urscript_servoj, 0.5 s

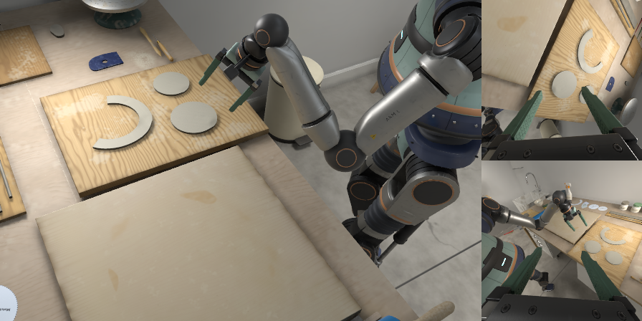R joints 66 39 -28 100 -65 90 -14, 416 -93 410, -5 85 -52, 97 -9 -24, 80. L joints 33 24 -9 110 -149 109 99, 517 253 178, 46 -9 -88, 86 -17 47, 80. Torso joints 424. Camera 278 1103 917, 14 -66 -74, -96 -27 6
servoj([1.1579, 0.6840, -0.4895, 1.7513, -1.1399, 1.5728, -0.2514]) # right
rq_move(0) # right
servoj([0.5822, 0.4109, -0.1644, 1.9211, -2.6000, 1.8938, 1.7262]) # left
rq_move(0) # left
set_torso([0.424])

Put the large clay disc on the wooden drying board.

halt
